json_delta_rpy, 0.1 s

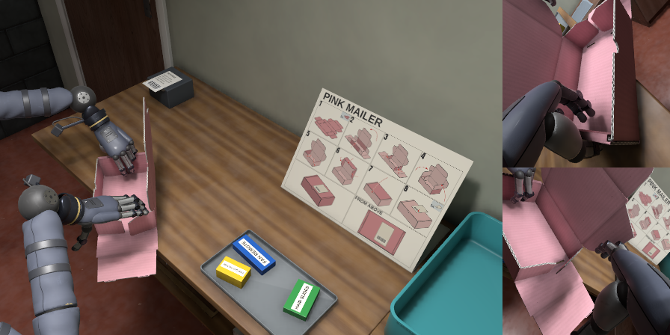R 495 -194 887, 9 -1 -100, 99 -12 9, 96, tips 15 -37 107, 21 130 107, 4 130 108, -13 131 105, -31 125 83. L 688 27 818, 20 -4 -98, 12 99 -1, 34, tips 15 -14 125, 24 -64 126, 6 -63 125, -10 -41 65, -21 -39 60. Base. Camera 161 -929 1750, 55 49 -67, 66 -75 0

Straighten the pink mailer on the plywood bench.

{"left": {"position": {"x": 0.7, "y": 1.6, "z": 1.6}, "rotation": {"roll": 0.0, "pitch": 0.3, "yaw": -0.5}, "grip": 0.30, "index": {"index_x": 0.0, "index_y": 1.7, "index_z": 0.0}, "middle": {"middle_x": 1.0, "middle_y": 1.5, "middle_z": 0.0}}}
